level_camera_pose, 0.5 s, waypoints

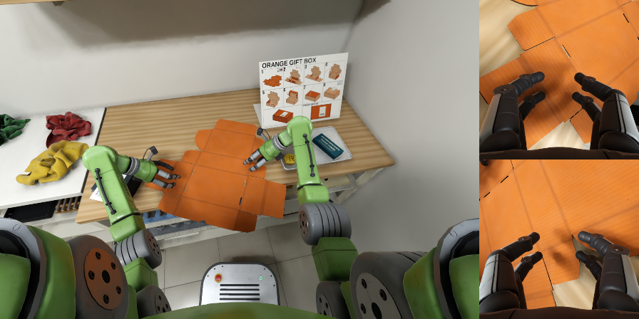R 57 669 442, -56 83 4, 53 32 78, 59, tips 18 -38 146, 18 38 146, -18 36 147, -18 -37 146. L -276 670 371, 54 81 22, 64 -23 -74, 46, tips 18 31 147, 18 -31 147, -18 -31 146, -18 31 147. Base. Head 0 56. Camera 1584, 0 83 56, 100 0 0
R514667361444583504553532578059t500500500i500500500m500500500r500500500 L431668343554581522564477426046t500500500i500500500m500500500r500500500 B500500500 E500500

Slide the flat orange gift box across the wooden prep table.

R515668358444583501551534579059m500502501 L432669340556581517560475424047m500502501
